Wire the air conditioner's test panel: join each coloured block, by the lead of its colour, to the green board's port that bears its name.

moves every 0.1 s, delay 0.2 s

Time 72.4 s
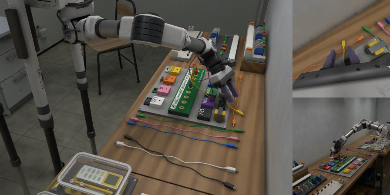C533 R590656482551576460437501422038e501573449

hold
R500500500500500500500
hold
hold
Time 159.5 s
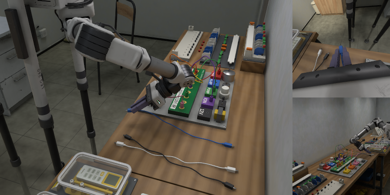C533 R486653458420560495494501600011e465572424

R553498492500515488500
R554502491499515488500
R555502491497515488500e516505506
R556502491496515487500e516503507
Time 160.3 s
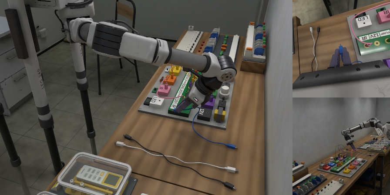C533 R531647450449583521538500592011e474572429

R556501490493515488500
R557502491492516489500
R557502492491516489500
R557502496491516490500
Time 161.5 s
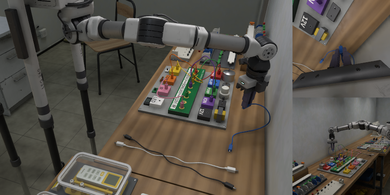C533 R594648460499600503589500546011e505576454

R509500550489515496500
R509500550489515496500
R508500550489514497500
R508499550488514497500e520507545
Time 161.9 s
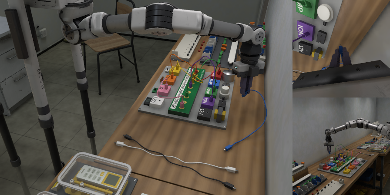C533 R598648482504599486597500526011e510569465

R508499550488514498500e519513550
R506500551488514499500
R502499550488515499500
R492499548488515500500
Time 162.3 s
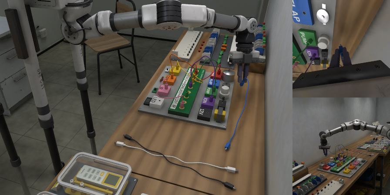C533 R602647504502595469600500505011e519572484

R481499544488515501500
R466500531488515502500
R456499517488515502500
R460499506491512502500
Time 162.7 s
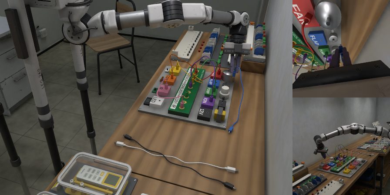C533 R596647524492588453598499482011e523578508

R472500501494508502500
R486500499497504502500
R495500499
hold
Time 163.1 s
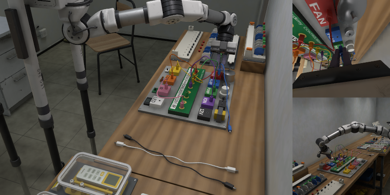C533 R582647527482581444595499468011e522574509

hold
R500510501
R499519502
R499520502
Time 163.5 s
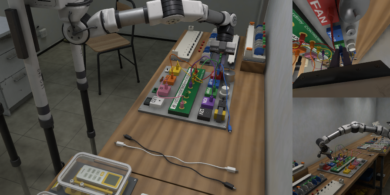C533 R581647527481581445595499467011e522574509

R500514501
R500509500
R500507500
R500506500
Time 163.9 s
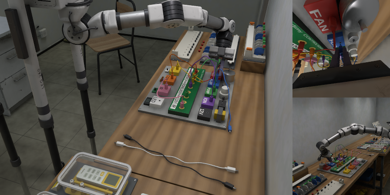C533 R581655527481581445594499467011e523579510

R500506500
R500508500
R500511500
R500513500
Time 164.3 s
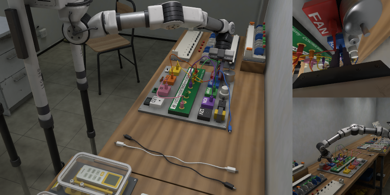C533 R581657527481581444594499467011e523580510

R500515500
R500514500
hold
hold
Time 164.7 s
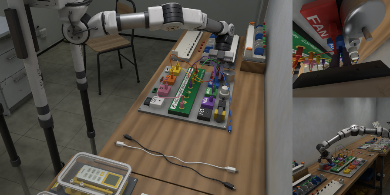C533 R581658527481580443594499467011e523582511

R500506500
R500501500
R500500500
hold
hold
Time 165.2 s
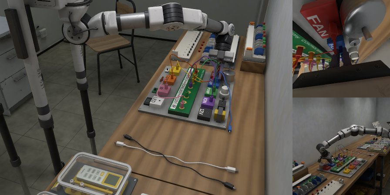C533 R581658527481580444595499467011e523581511

R500499500500501500511
hold
hold
hold
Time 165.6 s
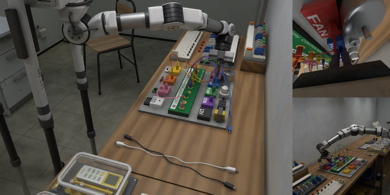C533 R581658527481581444594499467011e523581510

R501494502
R502482506
R504466510501501499500
R505453512501502499500
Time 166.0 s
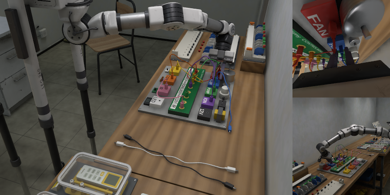C533 R581657527481581444594499467022e523581510

R504457505504508499500
R501476492507517497500
R500492481510524495500
R500500478510526494500
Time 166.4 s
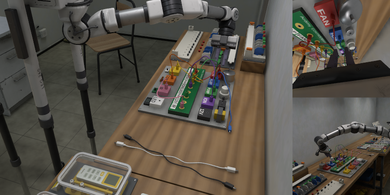C533 R583640531479583448592499462022e522574512

R500500478510526492500e497490463
R500500478509526491500e493487460
R500500477508527491500e489487458
R500501478508527490500
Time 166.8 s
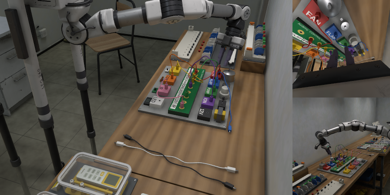C533 R583638523472591470572499431022e521570498

R500501478506526489500
R500501478505526489500e483490459
R500500478504526488500e482493459
R500500477503526488500e480492462
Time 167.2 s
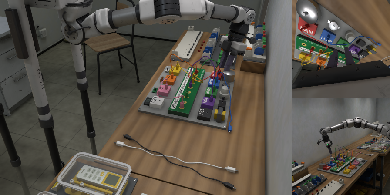C533 R583639513479597490540499408022e516565480

R500500477502526488500e480495464
R500500478500526488500e480500466
R500501478499526488500e481502469
R501501478498526488500e482503473
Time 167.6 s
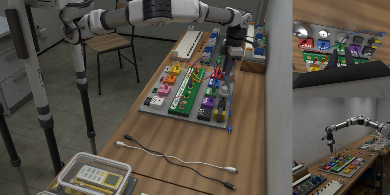C533 R583638503495600500501500400022e507562464

R501500477497527488500e484499479
R500500477495527488500e486500483
R500499477494526489500e490504486
R500500477493526490500e493503491
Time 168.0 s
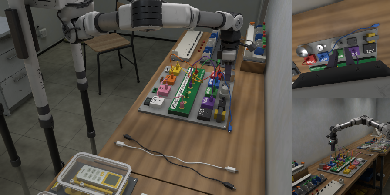C533 R583639493512599496463500407022e499562452

R501500477492527491500e497499498
R500500476491527491500e501504499
R500500477490527492500e504503503
R500500476490527493500e508499509
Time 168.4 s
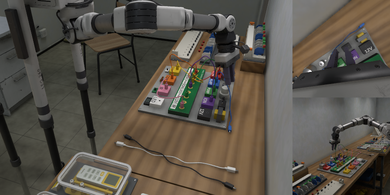C533 R583638483522595479430500429022e496563448

R500499476489526494500
R499500477488526495500
R499500477487527497500
R500499476487527498500
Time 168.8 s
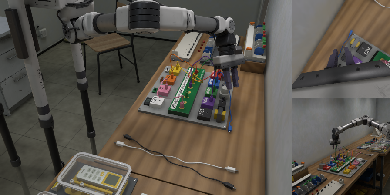C533 R583638473519588457408501461022e499563451

R500499476487526499500
R499499477487526500500
R499510481489522500500
R499530488493515501500
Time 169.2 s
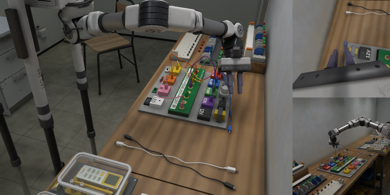C533 R583638463500578437400500500022e506566460

R499538493496508501500
R500533497498503500500
R500520499
R500508500
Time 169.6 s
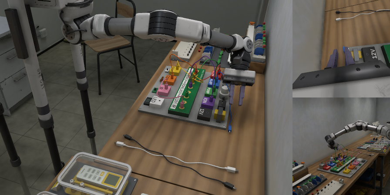C533 R582648457482570431403500525022e513577467

hold
hold
R499505497500500500487
R498510493501500500500
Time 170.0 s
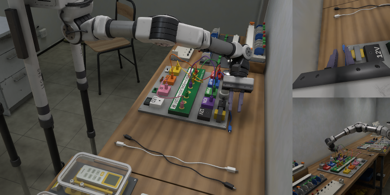C533 R582653456483570430403501525022e514580468

R497514486
R496515481501500500500
R495518482501500500500
R496519487502500500500
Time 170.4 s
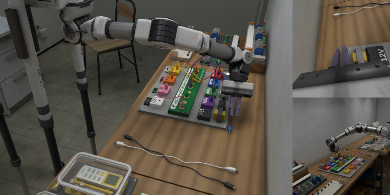C533 R581658452482570431403501525008e513582466

R498517494
R500512498
R500506500
R500502500
